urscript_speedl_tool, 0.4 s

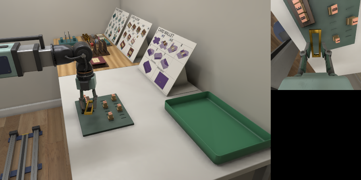R -200 481 769, 0 100 -1, 100 0 5, 31. Base. Camera 1367, -1 47 88, 100 2 0

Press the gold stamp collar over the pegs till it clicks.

speedl(in_tool([0.182, -0.051, 0.009, 0.00, 0.01, -0.51]), a=5)
rq_move(202)
set_base([0.000, 0.000, 0.000])
